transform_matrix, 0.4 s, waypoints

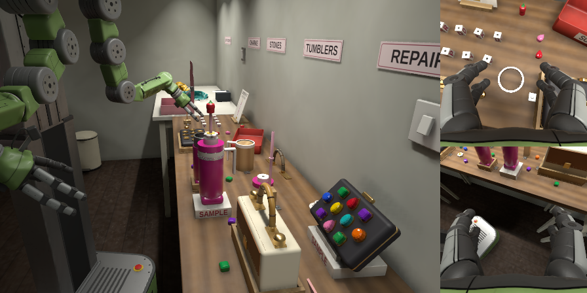R 259 -430 191, 57 50 -65, 64 -76 -2, 126, tips 18 -74 147, 18 74 147, -18 74 147, -18 -74 147. L 359 604 100, 60 27 -75, 42 -91 0, 89, tips 18 52 147, 18 -53 147, -18 -53 147, -18 53 147. Base. Camera 654 -986 513, -10 93 -35, 99 10 0
right matrix: 0.507 0.644 0.573 0.259 0.411 -0.765 0.496 -0.430 0.758 -0.016 -0.652 0.191; gripper: 0.126; thumb: 0.018 -0.074 0.147; index: 0.018 0.074 0.147; middle: -0.018 0.074 0.147; ring: -0.018 -0.074 0.147
left matrix: 0.684 0.420 0.597 0.359 0.318 -0.908 0.274 0.604 0.657 0.003 -0.754 0.100; gripper: 0.089; thumb: 0.018 0.052 0.147; index: 0.018 -0.053 0.147; middle: -0.018 -0.053 0.147; ring: -0.018 0.053 0.147
base: 0.000 0.000 0.000

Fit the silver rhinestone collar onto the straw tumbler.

right matrix: 0.506 0.644 0.573 0.259 0.411 -0.765 0.496 -0.430 0.758 -0.016 -0.652 0.191
left matrix: 0.680 0.427 0.596 0.373 0.321 -0.904 0.283 0.617 0.660 -0.001 -0.751 0.023
